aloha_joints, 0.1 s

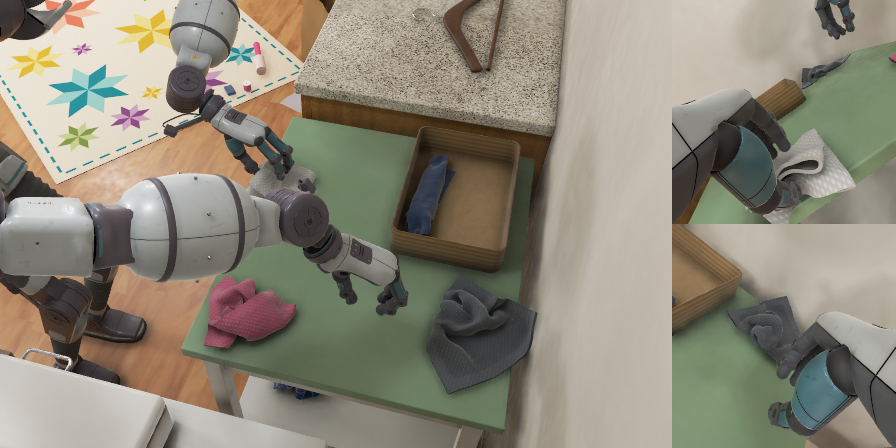R joints 137 39 -124 88 -107 41 -124, 901 -210 120, 0 0 -100, 100 9 0, 34, tips 21 31 153, 30 85 154, 6 85 154. L joints 114 56 -120 137 -6 -70 103, 611 124 44, 43 -8 -90, -89 16 -43, 44, tips 21 -26 153, 30 -90 155, 6 -90 154. Torso joints 407. Camera 1004 -855 1079, -16 63 -76, 97 23 -1
[1.992, 0.970, -2.095, 2.399, -0.106, -1.225, 1.799, 0.37, 0.021, -0.026, 0.153, 0.030, -0.090, 0.155, 0.006, -0.090, 0.154, 2.383, 0.682, -2.172, 1.531, -1.874, 0.723, -2.156, 0.28, 0.021, 0.031, 0.153, 0.030, 0.085, 0.154, 0.006, 0.085, 0.154, 0.407]

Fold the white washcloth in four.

[1.994, 0.970, -2.093, 2.403, -0.102, -1.229, 1.797, 0.37, 0.022, -0.026, 0.153, 0.030, -0.090, 0.154, 0.006, -0.090, 0.154, 2.383, 0.682, -2.172, 1.532, -1.874, 0.723, -2.156, 0.28, 0.021, 0.030, 0.153, 0.030, 0.084, 0.154, 0.006, 0.085, 0.154, 0.407]
